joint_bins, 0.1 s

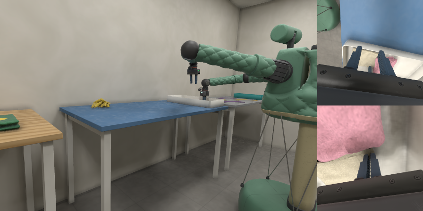R joints 88 38 -97 101 86 -82 -117, 787 -126 824, 0 0 -100, 0 -100 0, 4. L joints 107 49 -98 111 -75 83 -29, 725 177 1033, 0 -14 -99, 100 1 0, 39. Torso joints 581. Base. Camera -240 1547 1040, 71 -69 -14, -69 -72 4

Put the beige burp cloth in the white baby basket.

128 128 128 128 128 128 128 9 128 128 128 128 128 128 128 92 128 128 128 128
